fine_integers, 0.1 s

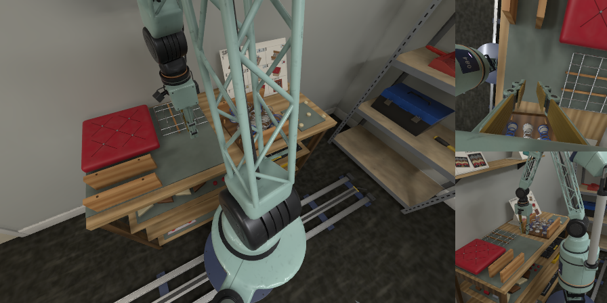R 412 -194 155, -2 -3 -100, 86 -52 0, 34. Base. Head -58 54. Camera 19 148 687, 31 -50 -81, -85 -53 0
41168,-19404,15512,27204,15366,-425,3369,0,0,0,-10116,9438

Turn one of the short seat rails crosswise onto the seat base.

44599,-14897,15512,27341,15419,85,3369,15,5,2,-10113,9437
